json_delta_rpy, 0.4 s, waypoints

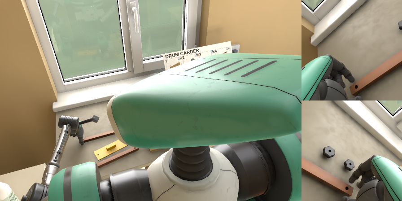R 646 0 871, 0 -1 -100, 100 -3 0, 17, tips 15 25 124, 15 69 125, 6 44 74, -10 40 66, -21 39 60. L 639 245 868, -1 1 -100, -100 0 1, 17, tips 15 -24 125, 15 -70 125, 6 -43 74, -10 -40 66, -22 -39 60. Base. Camera -217 135 1655, 77 -22 -59, -31 -95 -5

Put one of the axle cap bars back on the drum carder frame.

{"right": {"position": {"x": -0.3, "y": 0.0, "z": -3.5}, "rotation": {"roll": 0.0, "pitch": -0.1, "yaw": 0.0}, "thumb": {"thumb_x": 0.0, "thumb_y": 0.9, "thumb_z": 0.0}, "index": {"index_x": -0.1, "index_y": -1.3, "index_z": 0.0}, "middle": {"middle_x": -0.4, "middle_y": 0.0, "middle_z": 0.2}, "ring": {"ring_x": -0.8, "ring_y": 0.1, "ring_z": -0.4}, "little": {"little_x": -0.1, "little_y": 0.1, "little_z": 0.2}}, "left": {"position": {"x": 0.2, "y": 0.3, "z": -3.3}, "rotation": {"roll": 0.0, "pitch": -0.1, "yaw": 0.0}, "grip": 0.17, "thumb": {"thumb_x": -0.1, "thumb_y": -2.1, "thumb_z": 0.0}, "index": {"index_x": -0.1, "index_y": 1.7, "index_z": 0.0}, "middle": {"middle_x": -0.3, "middle_y": -0.4, "middle_z": -0.4}, "ring": {"ring_x": 0.0, "ring_y": 0.3, "ring_z": -0.4}, "little": {"little_x": 0.2, "little_y": 0.0, "little_z": 0.1}}, "base": {"forward": 0.0, "left": 0.2, "turn_left": 0.0}}
